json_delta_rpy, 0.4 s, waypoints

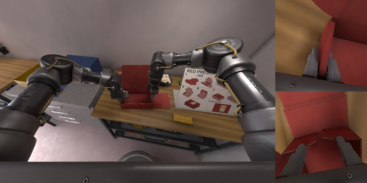R 550 -108 83, 1 0 -100, -100 -2 -1, 60. L 575 120 32, 52 1 -85, 1 -100 0, 12. Base. Head 0 50. Camera 124 0 627, 64 0 -76, 0 -100 0

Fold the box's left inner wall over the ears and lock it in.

{"right": {"position": {"x": 0.5, "y": 0.0, "z": -5.8}, "rotation": {"roll": 0.0, "pitch": 0.1, "yaw": 0.0}, "grip": 0.55}, "left": {"position": {"x": 2.1, "y": 0.1, "z": 5.8}, "rotation": {"roll": 0.0, "pitch": -2.6, "yaw": 0.0}, "grip": 0.16}, "base": {"forward": 0.1, "left": 0.0, "turn_left": 0.0}}
